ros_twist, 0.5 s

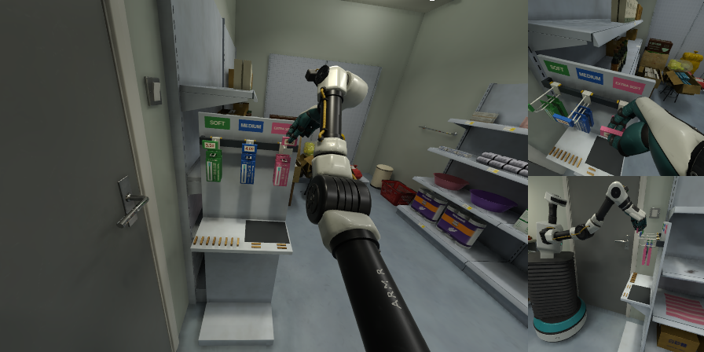R 632 -506 460, 26 44 -86, 85 -53 -1, 4, tips 15 37 124, 24 56 126, 6 57 125, -10 43 56, -22 42 51. Base. Head -35 16. Camera 159 -58 602, 73 -54 -41, -56 -82 10

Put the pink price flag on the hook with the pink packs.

twist: {linear: {x: 0.009, y: -0.006, z: -0.024}, angular: {x: -0.06, y: 0.08, z: -0.10}}
gripper: {position: 0.000}
thumb: {thumb_x: 0.000, thumb_y: 0.000, thumb_z: 0.000}
index: {index_x: 0.000, index_y: 0.000, index_z: 0.000}
middle: {middle_x: 0.000, middle_y: 0.000, middle_z: 0.000}
ring: {ring_x: 0.000, ring_y: 0.000, ring_z: 0.000}
little: {little_x: 0.000, little_y: 0.000, little_z: 0.000}
cmd_vel: {linear: {x: 0.000, y: 0.000}, angular: {z: 0.000}}
head: {pan: 0.00, tilt: 0.00}
